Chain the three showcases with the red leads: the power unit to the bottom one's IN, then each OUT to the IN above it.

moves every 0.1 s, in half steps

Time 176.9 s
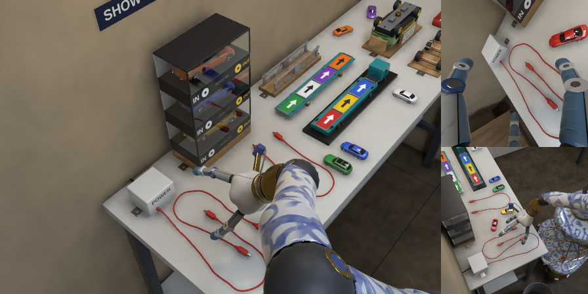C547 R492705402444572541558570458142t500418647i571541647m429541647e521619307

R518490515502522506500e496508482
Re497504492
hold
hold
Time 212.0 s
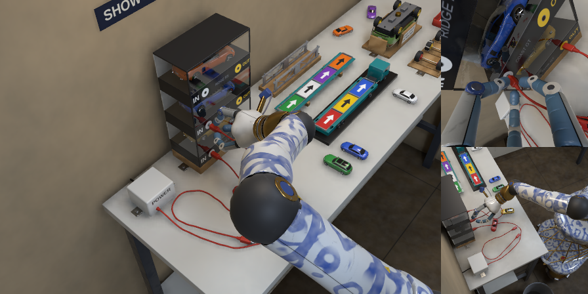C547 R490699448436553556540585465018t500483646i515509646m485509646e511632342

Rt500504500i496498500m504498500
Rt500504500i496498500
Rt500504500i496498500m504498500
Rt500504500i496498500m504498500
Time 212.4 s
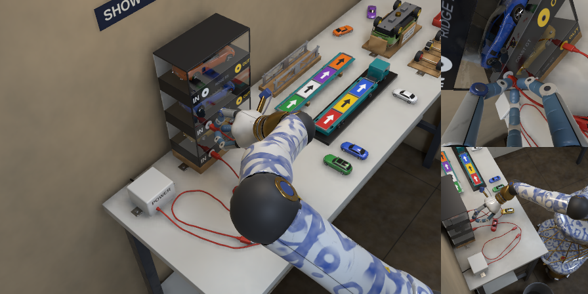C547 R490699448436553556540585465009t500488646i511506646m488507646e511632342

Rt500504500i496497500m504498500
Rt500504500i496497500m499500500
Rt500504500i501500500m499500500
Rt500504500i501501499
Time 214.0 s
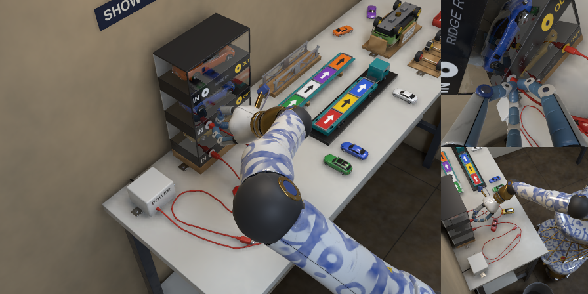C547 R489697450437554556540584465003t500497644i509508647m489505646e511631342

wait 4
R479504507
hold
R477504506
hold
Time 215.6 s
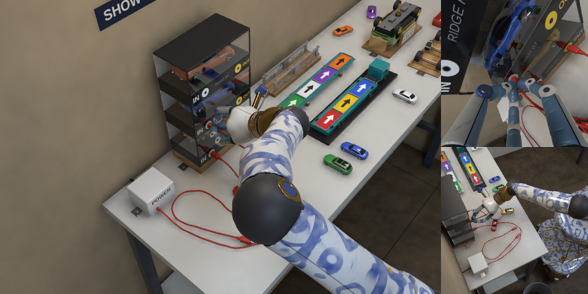C547 R488697450437554557540584465003t500496645i509509647m488505647e511631342

R483504506
hold
R483502506
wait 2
R487502500t500499500i492492496m508497496
R492502496t500493501i499495498m502501498
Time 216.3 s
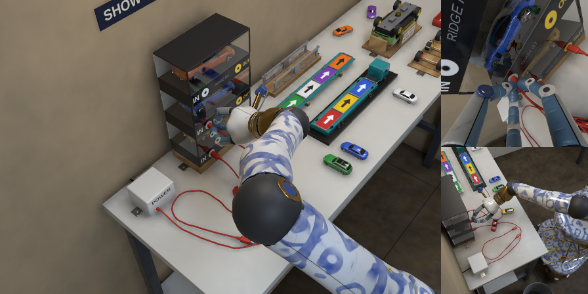C547 R488697449437553557540584465003t500496645i510508647m489504647e511631341

R495502498t500486501i506500499m495505499
R495500498t500485502i508502500m493506501e496506499
R499500496i508503500m492506501
R504498494501498502500i507502500m496503501
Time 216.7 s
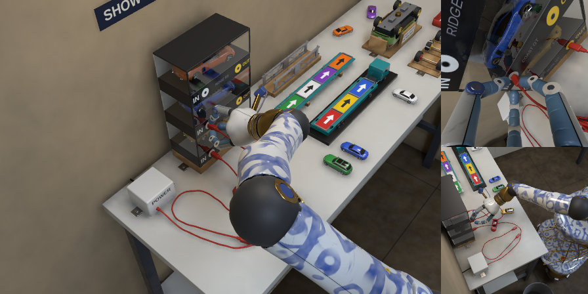C547 R488697448436553556540585465021t500481647i516510647m484509647e511631341

R520482485498486501500i503501500
R535464473497470499500i501500500
R544458463499456496500i499500500e543468534
R542462458499444496500e544478546
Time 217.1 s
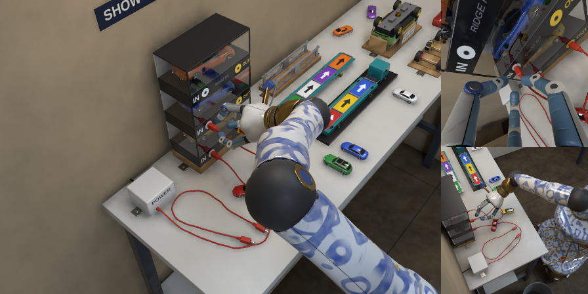C547 R494691443427554542547584474026t500480647i519511646m482510647e517626345

R528480459499440496500e536496560
R515500465499438496500i499500500e525514567
R506512468499436496500e520526569
R504516469498438494500e527522565
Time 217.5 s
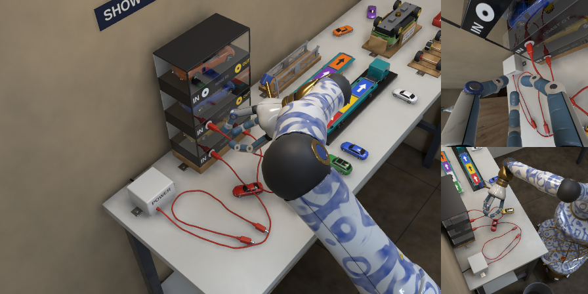C547 R498690434418557506557582498025t500480647i518511646m482510647e523627358

R503516467498438494500e539508558
R505516466499438496500e549502555
R509514465501438496500e546502548
R510514463503438497500e541504539
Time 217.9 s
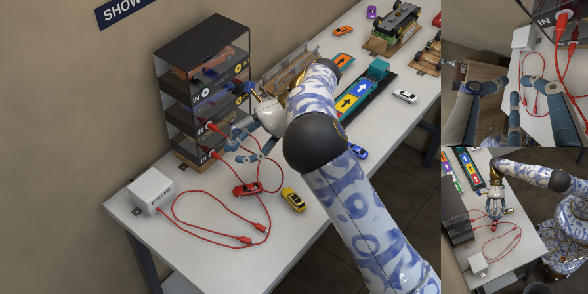C547 R499694425427560468555580524025t500480647i518511646m482510647e532628369

R509514459503438497500e535506534
R511514458502440495500e529508528
R513516457502440495500e523508524
R512516456503440497500e519508519
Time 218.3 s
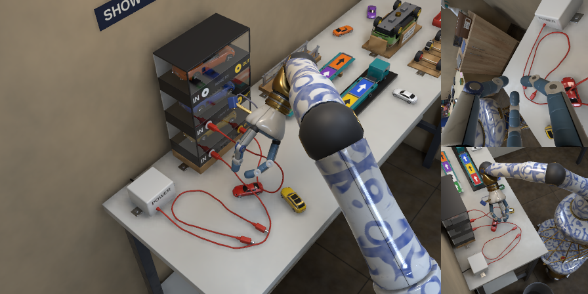C547 R503698415450563441540577549025t500480647i518511646m482510647e539630375

R513516453503440497500e505506509
R518514447504440499500
R521514444504440499500
R524516441506438498500
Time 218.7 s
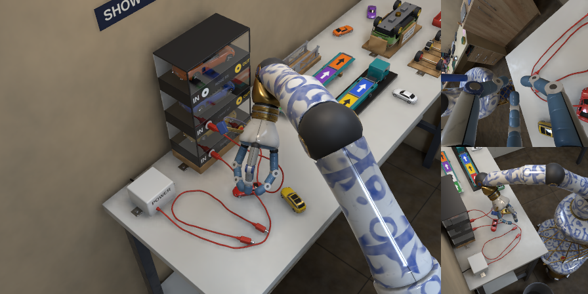C547 R508701403482566427514575564025t500480647i518511646m482510647e538630375

R524516441506438498500
R524516441504440499500
R515516446504440499500
R503516454504440499500
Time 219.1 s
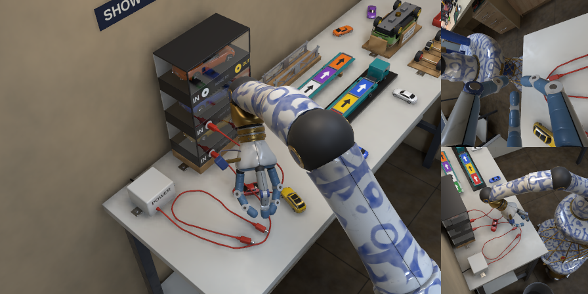C547 R513705391516569429483573567025t500480647i518511646m482510647e532627367

R486516471504440501500
R470514487505438502500
R463516496505438502500
R459516497505440502500
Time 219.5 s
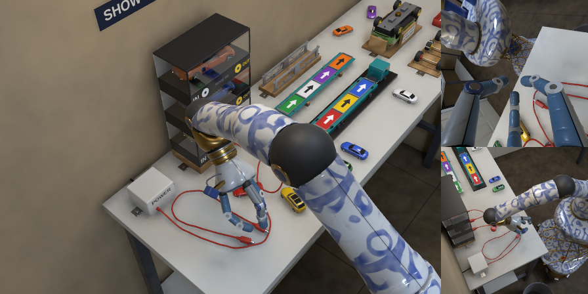C547 R509708387545572447453570554025t500480647i518511646m482510647e525628362

R456518501503440503500
R456524507503444503500
R456544526503456503500
R457560540503468503500
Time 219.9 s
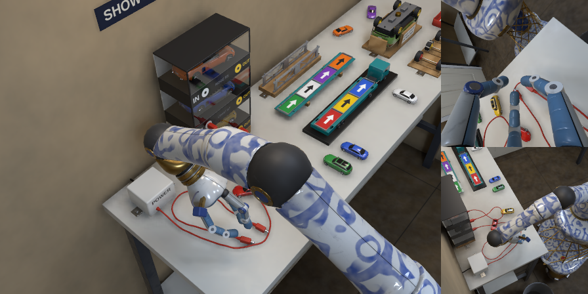C547 R499715390561574471433567532025t500480647i518511646m482510647e516635359

R467556539503480501500
R478540529501490502500
R491522516501496502500
hold
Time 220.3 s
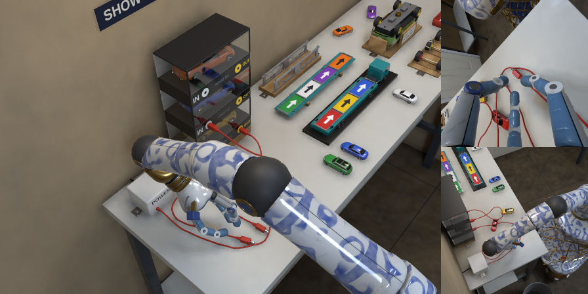C547 R494724397563574477430567525025t500480647i518511646m482510647e511645362

hold
hold
R517514494
R531528487e502484489
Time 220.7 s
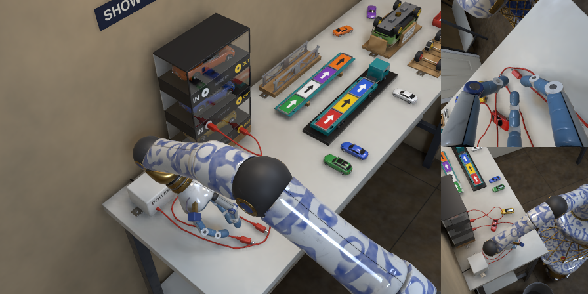C547 R495726396563575478430567525025t500480647i518511646m482510647e512644362

R530528488
R521524493
R514520497
R509518497
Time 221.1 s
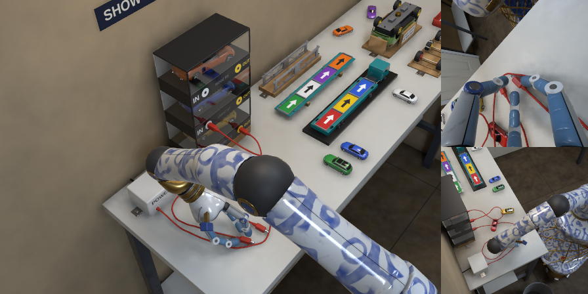C547 R501731395563575478430567525025t500480647i518511646m482510647e512643360

R508518497
R506518498t500503500i498499500m502498500
R504512499t500506500i496498500m504497500
R502508499m504497500
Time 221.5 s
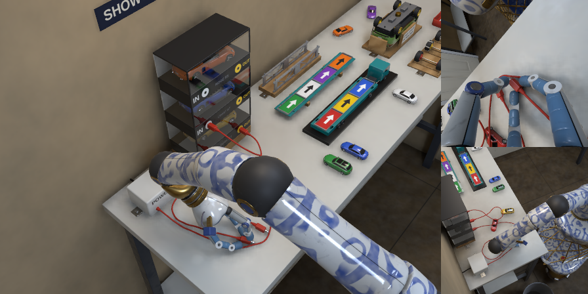C547 R501735394563575478430566525020t500482647i516507646m484508647e512643361

Rt500506500i497500501m505498500
Ri496500501m505499500
hold
Rt500503499i497501500m503500499
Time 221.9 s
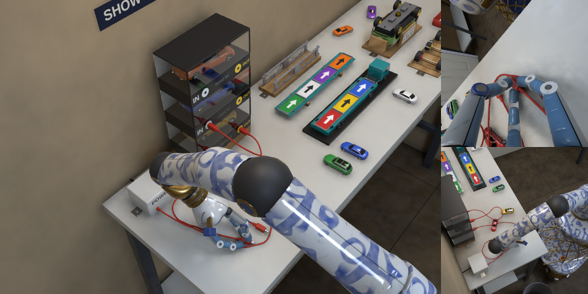C547 R501735394562575478429566525011t500488647i514505646m487506647e512644361

R504498499t500507496i491498496m509496495
R504494499t500500499i496501500m503500500
R502490499t500498501i495501500
R500484500t500499501i496500499m504499499
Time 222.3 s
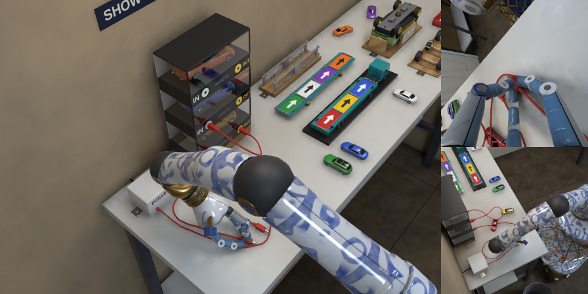C547 R502734394563575478430566525010t500490645i513506647m487506648e512643361

R500478500t500498501i497500499m503500499
R500474500i496500499m504500498
R500472500i496500499m504500498
R500476500499500498500i495500499m505500498
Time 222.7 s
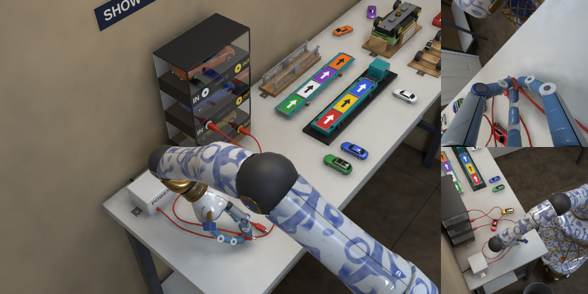C547 R502729394563575478430566525011t500488646i513506648m487506648e513640360

R500486500
Ri494499498m506500498
hold
Rm507499497
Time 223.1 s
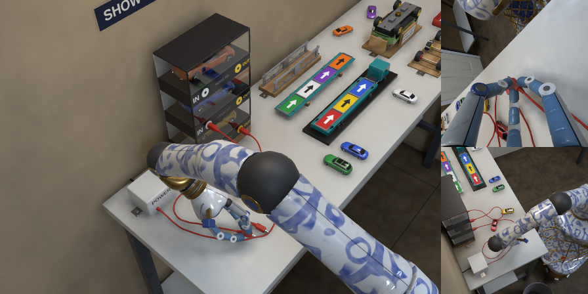C547 R502727394563574478430567525011t500488646i513506648m487507648e514640359

Ri493499497
Rt500502500i495499498m505499498
Rt500504498i491496496m508497496
Rt500509495i485492491m515493491
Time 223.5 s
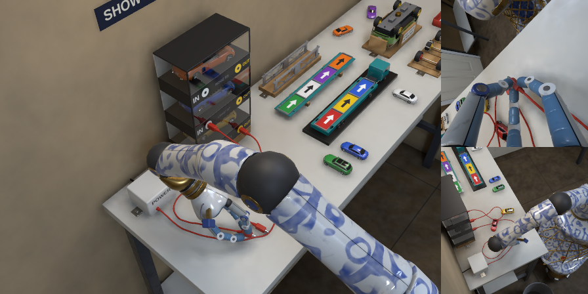C547 R502727394563574478430567525009t500490646i512506648m487506647e514640359

Rt500514492i478488486m522489486
Rt500513492i476489484m524489484
Rt500510494m524490485
Rt500509495i476491485
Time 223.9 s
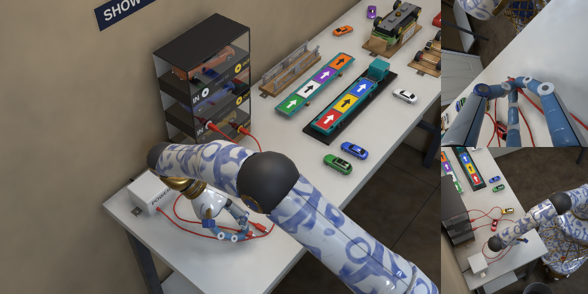C547 R502727394563574478430567525003t500495643i511503646m488504646e514640359

hold
Rt500508496
Ri476492485
hold
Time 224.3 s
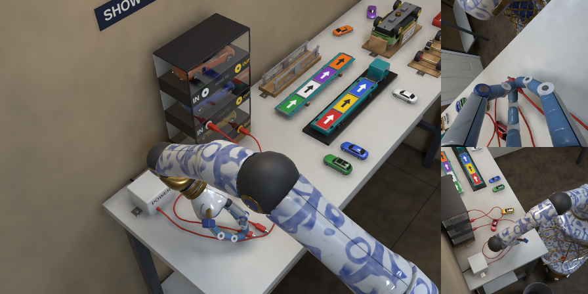C547 R502727394563574478430567525003t500495643i511503646m488504646e514640359

R502496499500502500500
R514476493500514500500
R531454485500530500500i475492484m525491484
R544432480500546500500
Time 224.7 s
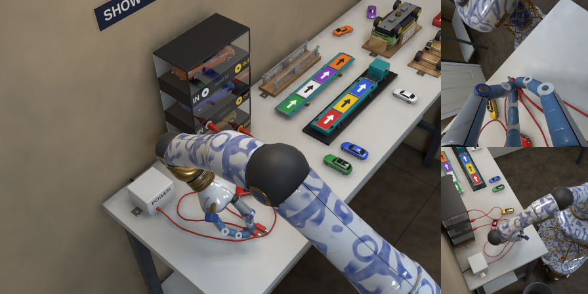C547 R506720392559574468435567536003t500496643i511503646m488504646e517635359

R553420477499556498500
R554418479497560499500
R549422487497562499500
R536436511497562499500
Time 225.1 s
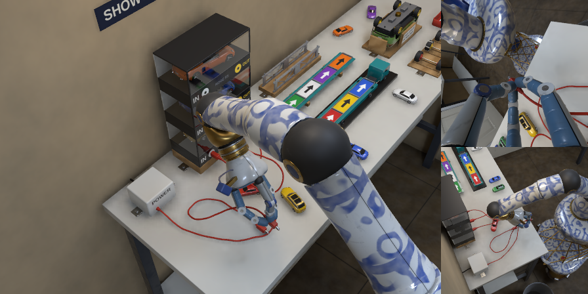C547 R517703388539574445458567561003t500496643i511503646m488504646e530622359

R522450533496560499500
R515460548496560499500t500507496i475493484m525492484
R510466554498560501500
R508468554498560501500
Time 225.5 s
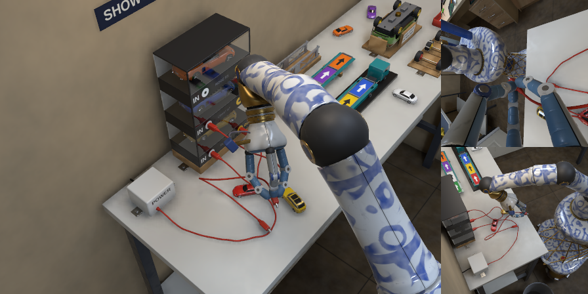C547 R519694398509573432489568572003t500496643i511503646m488504646e537623366

R508468554498560501500
R510468554498560501500i474494484
R509470552498560501500
R511470549498560501500
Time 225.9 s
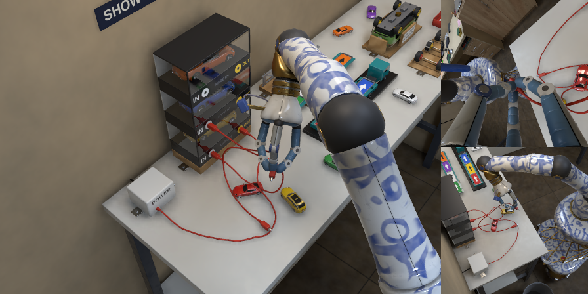C547 R519687410478572434522570568003t500496643i511504646m488504646e544624372

R511468549498560501500
R511472549501560502500e523490498
R508480548501560502500t500506497m526493484e519486493
R506492549499560503500
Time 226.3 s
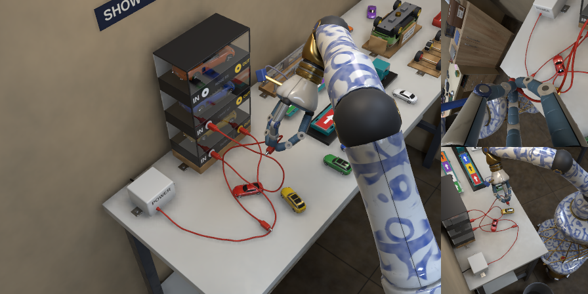C547 R520682422450571451550570551003t500496643i511504646m488504646e550621373

R505506551501560502500
R503514550500560500500
R502518548500560500500
R504522547501560502500t500505497i474495484
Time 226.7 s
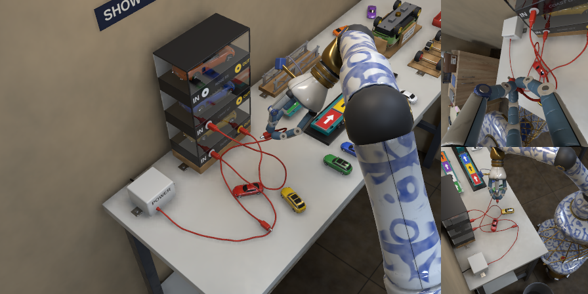C547 R521685434432570478566571523003t500496643i511504646m488504646e553618371

R502522548503560501500
R501522546502560499500
R501520544502560499500t500504498
R501520546503562501500e485484469
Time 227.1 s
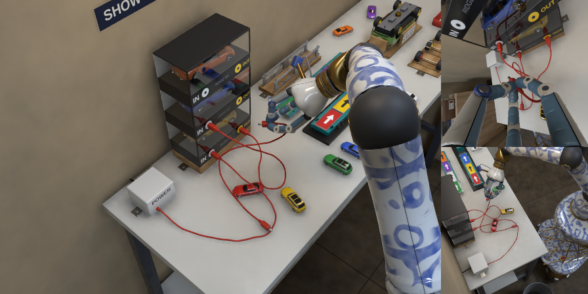C547 R521689446429569511569572491003t500496643i511504646m488504646e553614365

R501522546502560499500
R501522544500560500500
R498522543502558499500
R489520542502546499500t500503498m526493484
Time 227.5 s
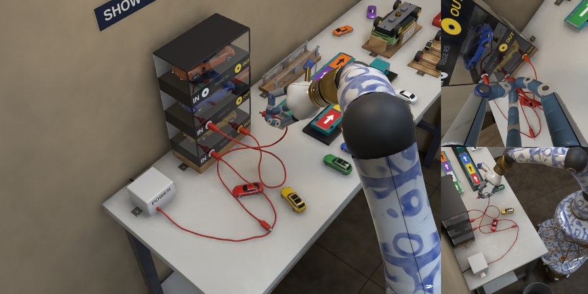C547 R521693457439568541557573463003t500496643i511504646m488504646e549612360

R478518539502534499500
R468516536501520497500
R461512533501510497500m527493483
R462512530502508499500
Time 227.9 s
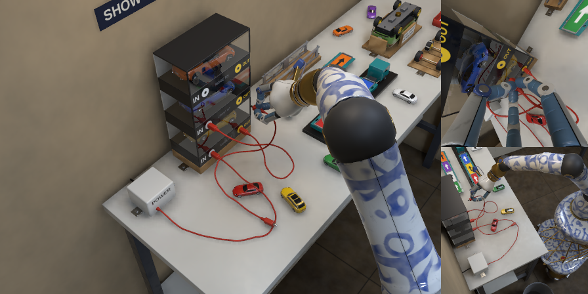C547 R514696465446568549551573455003t500495643i511504646m488504646e544616362

R469508526502506499500i473495484
R482504515
R493502505t500503499
hold
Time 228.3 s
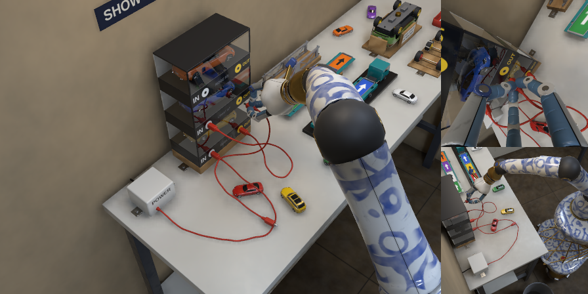C547 R511697468447568550551573454003t500495643i511504646m488504646e541618363

Ri473495483
hold
Rt500502499m527494483
Ri473495484
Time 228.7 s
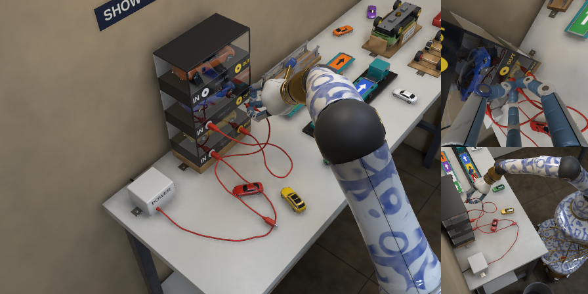C547 R511697468447568551551573455003t500495643i511504646m488504646e541618363

hold
Ri474496484
R498500501t500501499
R494502508498500501500
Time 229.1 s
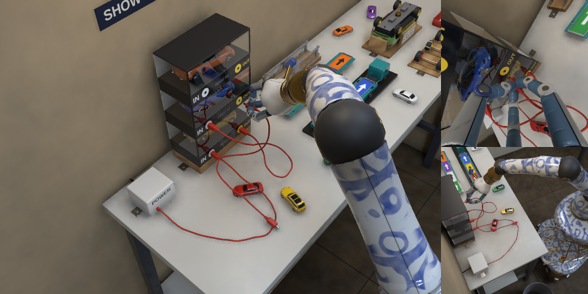C547 R511698468447568550551573454003t500495643i511504646m488504646e541618363

R490502514
R490502514i473495483
R493500509m528494482
R492500507501500502500
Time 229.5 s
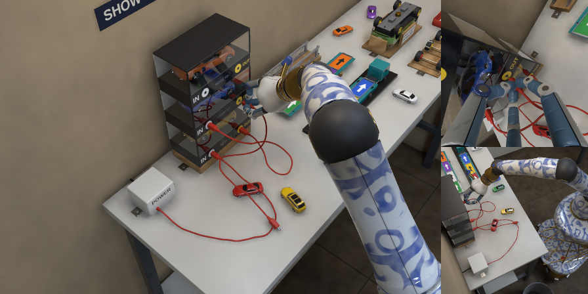C547 R509698471447568550551573454003t500495643i511504646m488504646e540620366

R492500507
R492500507i472495483
R490500508t500501500
R487504511
